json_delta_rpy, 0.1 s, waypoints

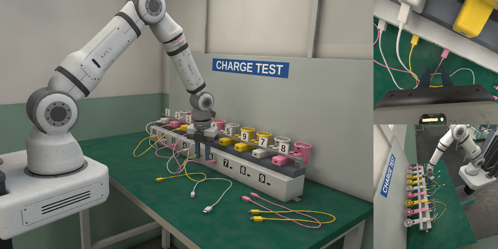R 588 -92 71, 14 4 -99, 32 -95 0, 26. Base. Camera -308 -822 472, 72 66 -23, 68 -73 2

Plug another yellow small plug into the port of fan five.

{"arm": {"position": {"x": -56.0, "y": 16.4, "z": 0.0}, "rotation": {"roll": -0.8, "pitch": 1.2, "yaw": 44.1}}, "base": {"forward": 0.1, "left": 0.0, "turn_left": 0.0}}
